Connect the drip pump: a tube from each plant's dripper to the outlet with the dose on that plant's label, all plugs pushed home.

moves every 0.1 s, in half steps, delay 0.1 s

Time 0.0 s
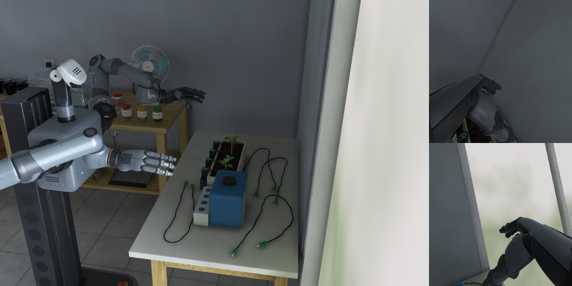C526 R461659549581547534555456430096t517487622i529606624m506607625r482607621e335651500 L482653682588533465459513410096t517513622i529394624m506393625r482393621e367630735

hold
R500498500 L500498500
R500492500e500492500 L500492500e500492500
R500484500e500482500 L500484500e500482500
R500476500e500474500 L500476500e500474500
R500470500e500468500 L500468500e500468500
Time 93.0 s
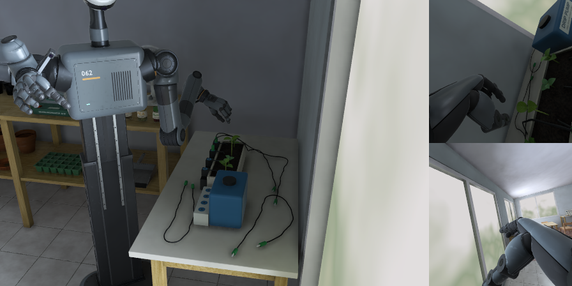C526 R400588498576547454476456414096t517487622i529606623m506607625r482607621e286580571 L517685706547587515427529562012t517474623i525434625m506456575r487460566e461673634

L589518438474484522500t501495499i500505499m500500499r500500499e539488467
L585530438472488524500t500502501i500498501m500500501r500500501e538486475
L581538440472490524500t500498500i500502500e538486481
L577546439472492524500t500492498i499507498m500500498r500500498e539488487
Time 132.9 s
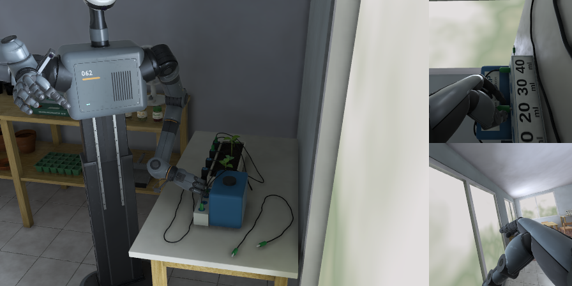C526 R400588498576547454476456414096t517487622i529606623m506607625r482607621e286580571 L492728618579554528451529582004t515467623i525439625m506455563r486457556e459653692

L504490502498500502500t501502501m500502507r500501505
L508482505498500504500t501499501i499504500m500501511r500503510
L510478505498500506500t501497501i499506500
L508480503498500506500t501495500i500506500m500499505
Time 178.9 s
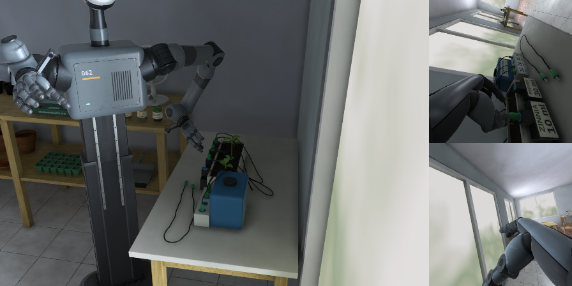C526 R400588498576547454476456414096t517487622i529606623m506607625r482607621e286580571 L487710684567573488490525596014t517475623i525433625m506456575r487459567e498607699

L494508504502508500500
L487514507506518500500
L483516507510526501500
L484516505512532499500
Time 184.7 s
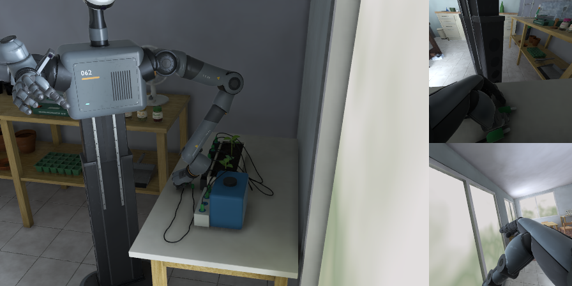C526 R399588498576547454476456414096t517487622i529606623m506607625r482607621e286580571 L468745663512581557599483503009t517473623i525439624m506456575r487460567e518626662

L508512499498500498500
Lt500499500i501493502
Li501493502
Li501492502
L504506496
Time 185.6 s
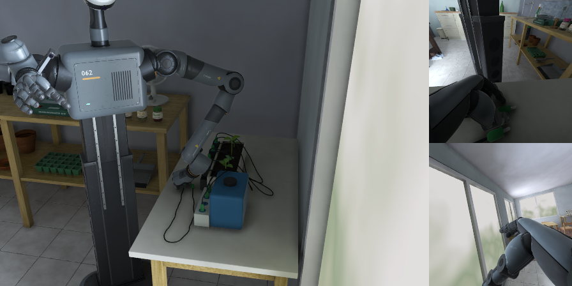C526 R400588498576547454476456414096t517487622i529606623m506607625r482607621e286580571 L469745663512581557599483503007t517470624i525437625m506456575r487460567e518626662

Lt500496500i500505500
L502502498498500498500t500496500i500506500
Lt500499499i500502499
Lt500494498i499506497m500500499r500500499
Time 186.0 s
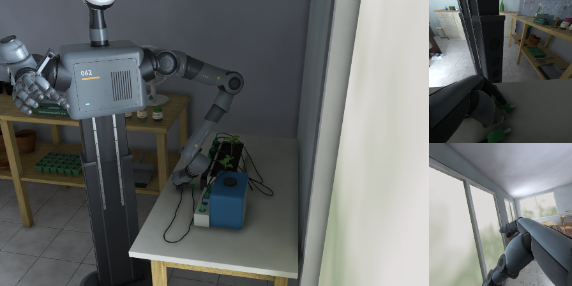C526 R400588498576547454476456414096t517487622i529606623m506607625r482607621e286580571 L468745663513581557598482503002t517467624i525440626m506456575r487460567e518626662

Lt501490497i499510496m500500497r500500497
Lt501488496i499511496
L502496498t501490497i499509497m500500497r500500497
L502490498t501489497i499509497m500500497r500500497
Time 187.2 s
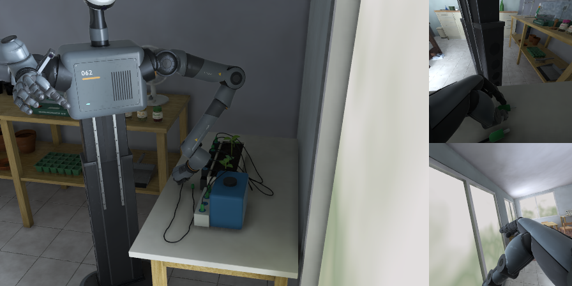C526 R400588498576547454476456414096t517487622i529606623m506607625r482607621e286580571 L469739662513581557598482503002t517466623i525441625m506456566r487459559e519621663

L502490498496496494500t501494499i500506498
L506478494491492485500t501493498i499507497m500500499r500499499
L509470489486488479500t501492498
L505468482482486475500m500499498r500499498
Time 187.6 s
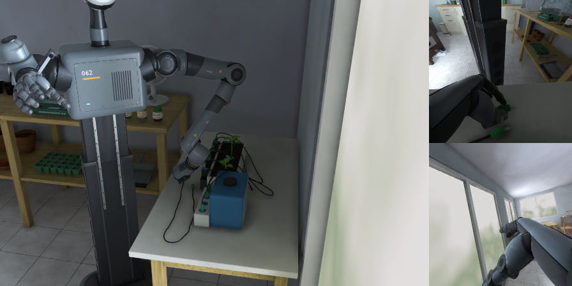C526 R400588498576547454476456414096t517487622i529606623m506607625r482607621e286580571 L470736661517583554596475508001t517466623i525441624m506456566r487458558e520618665

L504470476480484474500t502491498i499508498
L504470474480484472500
L504472472480484472500m500500499
L502474470478482472500t503490497i499510496
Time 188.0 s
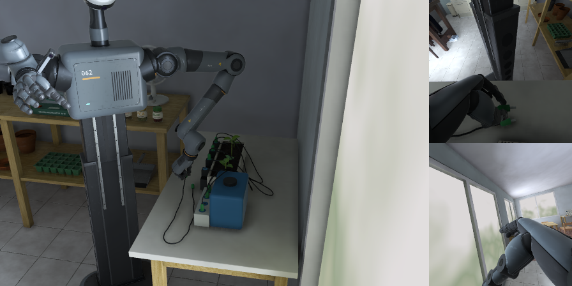C526 R400588498576547454476456414096t517487622i529606623m506607625r482607621e286580571 L471730656528585544588459523001t516465623i525441625m506455564r486457557e519608671

L500476468476482474500t503488496i499512495
L502476468476484476500t503487495i499514494
L502478468476484478500t504485495i499515494
L504480466474482478500t504483494i499517493
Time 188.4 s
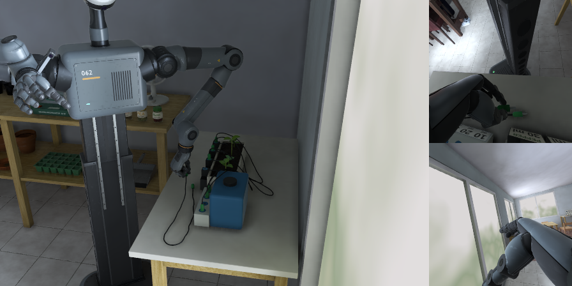C526 R400588498576547454476456414096t517487622i529606623m506607625r482607621e286580571 L472725650538585535577449539000t516465623i525442625m506455563r486457557e517604676

L504482466471482480500
L504482466469484486500
L504484466467484488500
L505484464467484490500
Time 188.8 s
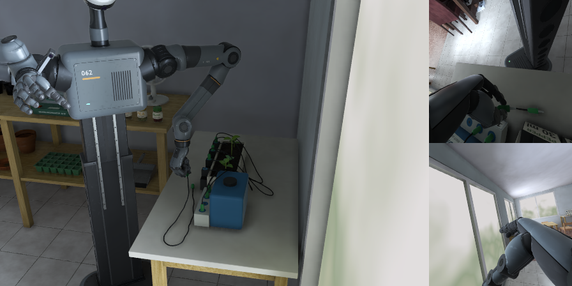C526 R400588498576547454476456414096t517487622i529606623m506607625r482607621e286580571 L473721642546586523564450559000t515465623i524442624m506455563r486457557e515602680

L507486464467486492500
L509488465465486491500t505486496i499514495
L509490465465486491500t506484495i499515494e493512508
L509490465464486493500t505486495i499514494e491516509
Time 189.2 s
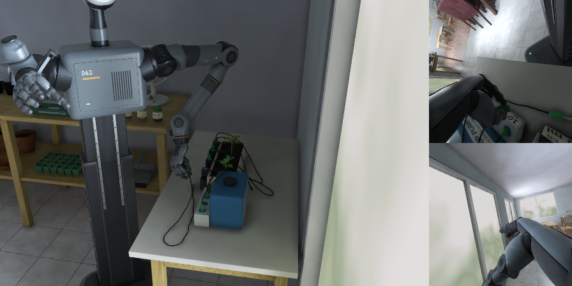C526 R400588498576547454476456414096t517487622i529606623m506607625r482607621e286580571 L475718634551586507553462576000t515465623i524442625m506455563r486457557e513602683

L511492465464488493500t504492498i499509497e491518511
L512496467466486494500t504493498i499508497
L513498463467484492500t504493498i499507497
L515498463467482492500
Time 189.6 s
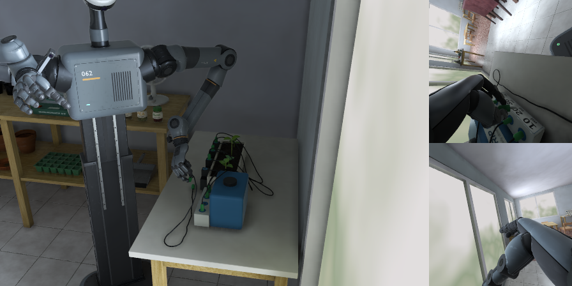C526 R400588498576547454476456414096t517487622i529606623m506607625r482607621e286580571 L477716625556582489541484590001t517465623i525442625m506455563r486457557e511606685

L515500465469482490500t502493498
L516504467469482490500
L520508467471480488500
L522510468473476488500
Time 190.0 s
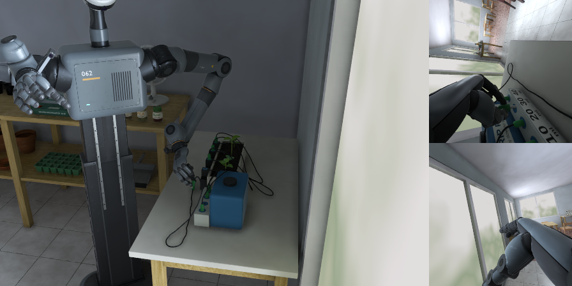C526 R400588498576547454476456414096t517487622i529606623m506607625r482607621e286580571 L480716618563575480530501595001t517465623i525441625m506455563r486457557e506616689

L522512468475474488500
L522512470475476488500
L526514474479478488500
L526516476483480491500
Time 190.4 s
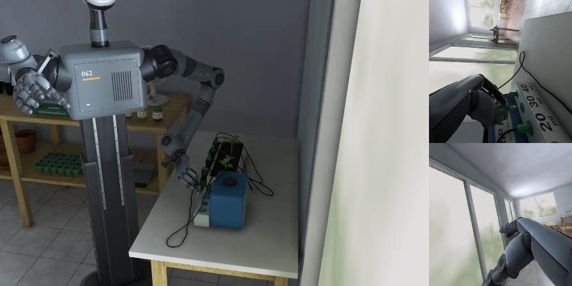C526 R400588498576547454476456414096t517487622i529606623m506607625r482607621e286580571 L486718611573565478513518597001t517465623i525441625m506455563r486457557e499629691

L521514484486486495500
L513510491490492497500
L506504496496496498500
hold
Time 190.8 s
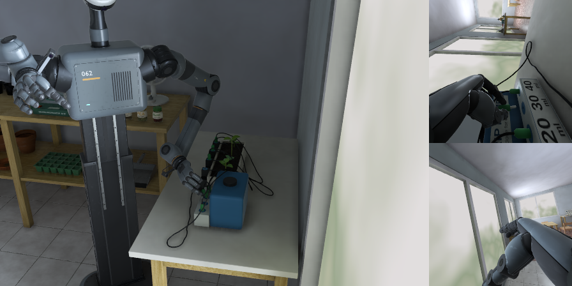C526 R400588498576547454476456414096t517487622i529606623m506607625r482607621e286580571 L490721607578559480504528596001t517465623i525441625m506455563r486457557e494637690

L500500500
hold
hold
L502506496506500500500
L505514492514500501500
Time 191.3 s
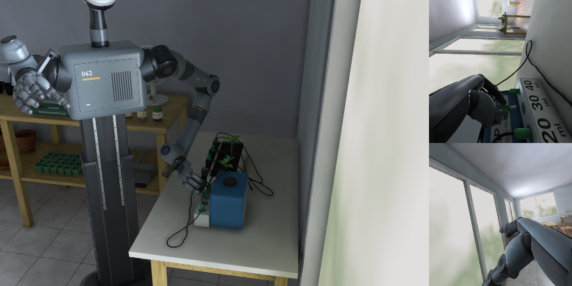C526 R400588498576547454476456414096t517487622i529606623m506607625r482607621e286580571 L490721607579558480504528596001t517465623i525441625m506455563r486457557e494637690

L507516490516500499500
L507514492516500499500
L506508496510500501500
hold
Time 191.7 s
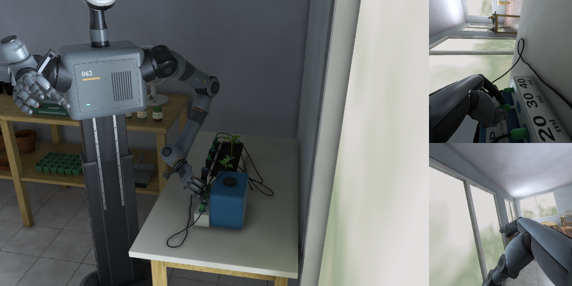C526 R400588498576547454476456414096t517487622i529606623m506607625r482607621e286580571 L492724606579560487503518598001t517465623i525441625m506455563r486457557e494639689

L500500500
hold
hold
L500504500
L500506500
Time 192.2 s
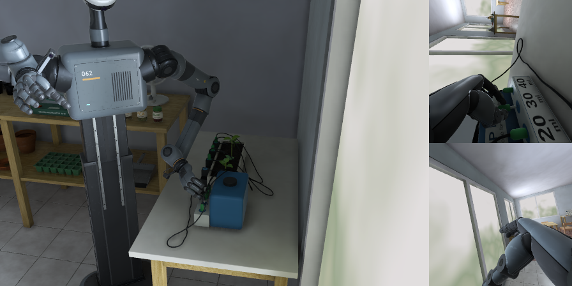C526 R400588498576547454476456414096t517487622i529606623m506607625r482607621e286580571 L492725606579561487503516599001t517465623i525441625m506455563r486457557e494638689

L500508500
L500506500
L500508500
L500508500
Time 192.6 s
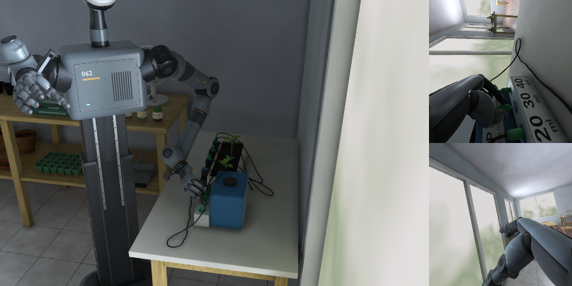C526 R400588498576547454476456414096t517487622i529606623m506607625r482607621e286580571 L492726606579560487503516599001t517465623i525441625m506455563r486457557e494639688

hold
L500502500502500500500t502492498i499508497
Lt502490497i499510496
Lt502488497i499512496
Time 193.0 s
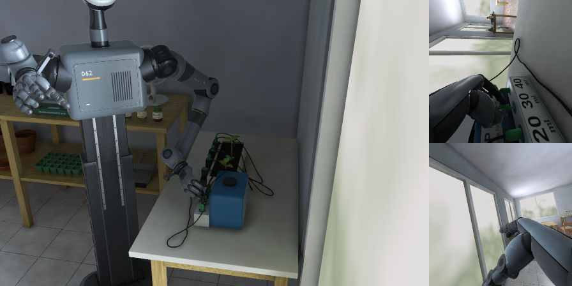C526 R400588498576547454476456414096t517487622i529606623m506607625r482607621e286580571 L492727606579560488503516599001t517465623i525441624m506455563r486457557e493640688

L502502502t503486495i499515494
L502506502t504484495i499516494
L500510502t504484494i499517493
L500512504
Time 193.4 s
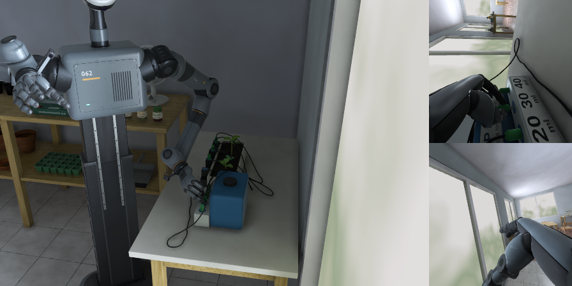C526 R400588498576547454476456414096t517487622i529606623m506607625r482607621e286580571 L492727606579560487504516599000t516464623i525441625m506455563r486457557e493640688

L502512504i499518493
L504512504
hold
L504506504
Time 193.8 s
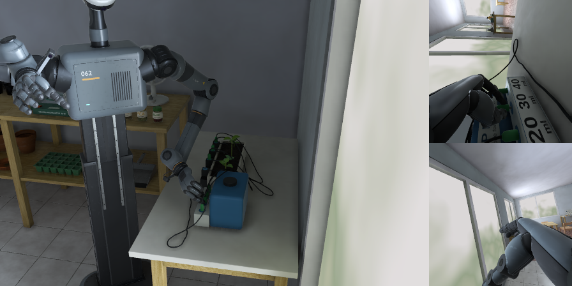C526 R399588498576547454476456414096t517487622i529606623m506607625r482607621e286580571 L492729606579560487504516599000t515463623i525441625m506455563r486457557e493641688

hold
Lt504489497i499514495
L502504502t501496499i499505498
L498504500t500501500i500499500
L498502500t500501500i500499500
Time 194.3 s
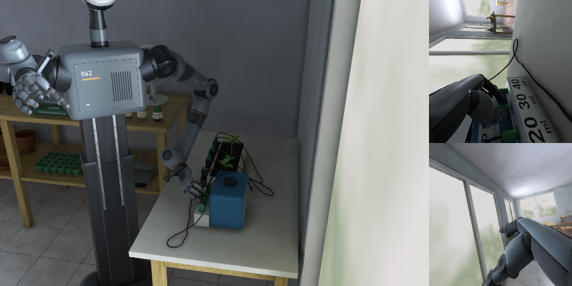C526 R400588498576547454476456414096t517487622i529606623m506607625r482607621e286580571 L492729606579560487504516599000t515464623i525440625m506455563r486457557e493641688

Lt501502500i500498500
Lt501502500i500498500
Lt500503500i500497500
L500498500t500502500
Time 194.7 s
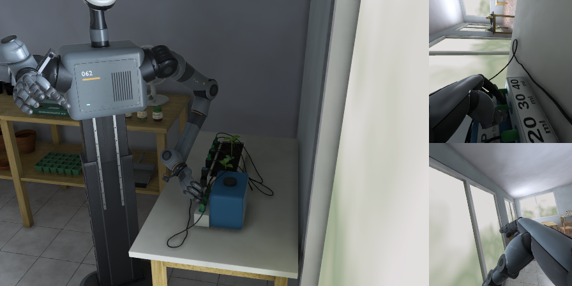C526 R400588498576547454476456414096t517487622i529606623m506607625r482607621e286580571 L491729606579561488503516599002t515466623i525438625m506455563r486457557e492641688

L502496500498500498500t500503500i500499500m500501505r500501504
L504490500492500499500t501503501m500502507r500501505
L506482500486500501500t502499501i500503500m500501511r500502509
L508478499484500499500t501496501i499505500
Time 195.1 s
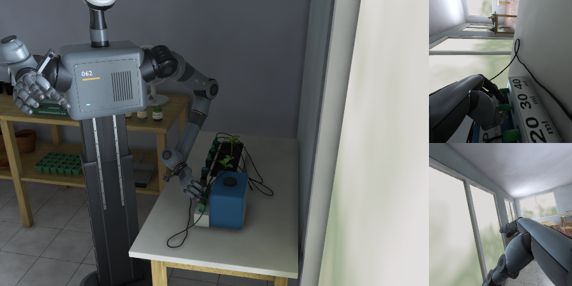C526 R400588498576547454476456414096t517487622i529606623m506607625r482607621e286580571 L492727606579560485503519598006t516469623i525436625m506457569r487459561e493641688

L508480499484500499500t501495500i500505500
L506486500t500494500i499506500
L504494500496500500500t500494500i499506500
Lt500495500i500506500
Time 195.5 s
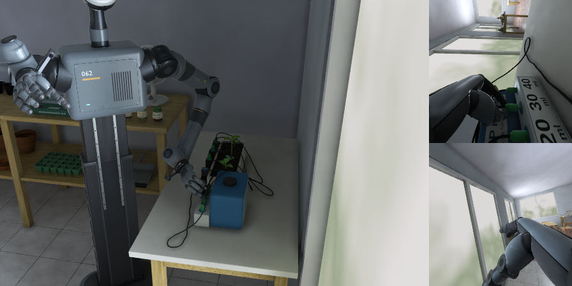C526 R400588498576547454476456414096t517487622i529606623m506607625r482607621e286580571 L493724605579558480504528596000t517465624i525442625m506456575r487460566e494639689

L500504500t500495500i499505500
L500510502t501493498i499508497m500500499
L500516502t502483494i498518493m500500497r500500498
L500520504t504475489i498527487r500500497
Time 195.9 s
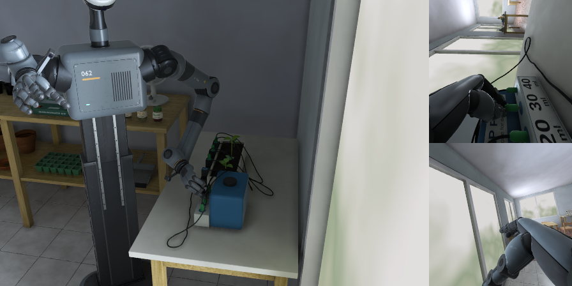C526 R400588498576547454476456414096t517487622i529606623m506607625r482607621e286580571 L493724605579557480504529596000t516460624i524444626m506456575r487460566e494639688

L501526508t505469486i497534482m500500497
L503530510t506470485i497536480m500500497r500500497
L503532512t507474487i497534481m500500497r500500497
L503526510m500500497
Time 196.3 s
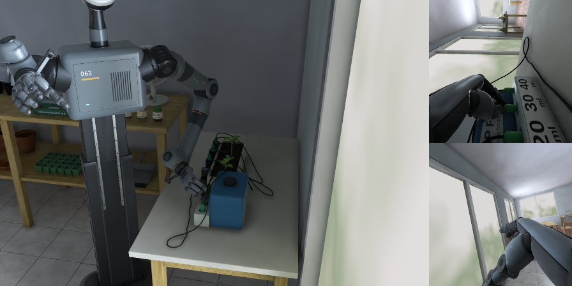C526 R399588498576547454476456414096t517487622i529606623m506607625r482607621e286580571 L493726605580557479504530595000t514453622i524446626m506456571r487460563e493641688

Lm500500497r500500497
Lm500500497
Lm500500497r500499497
Lt507477488i498532482m500500497
L504512506t506479490i497530485m500500497r500499498
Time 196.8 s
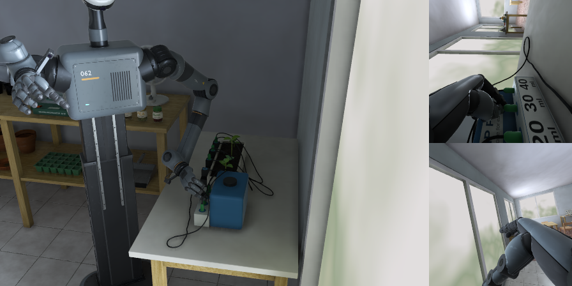C526 R399588498576547454476456414096t517487622i529606623m506607625r482607621e286580571 L493726605580556478504531595000t514453622i524446626m506456566r487459559e493641687

L500496500t506481491i498528486m500499498r500499499
L500494498t506482492i498526487m500499498r500499499
L500496498t505482492r500499499
Lt505482492i498524488
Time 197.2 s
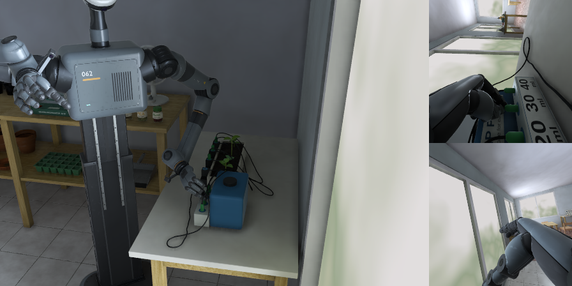C526 R400588498576547455476456414096t517487622i529606623m506607625r482607621e286580571 L493725605579558480504529596000t514454622i524447626m506455564r487458557e493640688

Lt505483493
Li498523489
L500500500t505489495i499517492m500500502r500500502
L500502502t503504500i500502498m500501507r500501505
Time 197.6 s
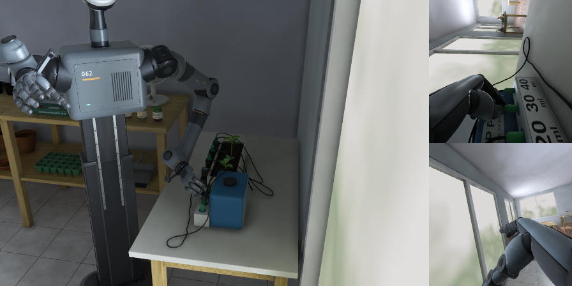C526 R400588498576547454476456414096t517487622i529606623m506607625r482607621e286580571 L493725605579558480504528596000t514455622i524447626m506455563r486457556e493640688

Lt502517501i501488500m500500508r500504507
Lt502519502i502482501m500499507r500502507
L494502502502500506500t503518501i501485500m500500506r500500506
L490498501503500510500t502509500i501494499r500499504
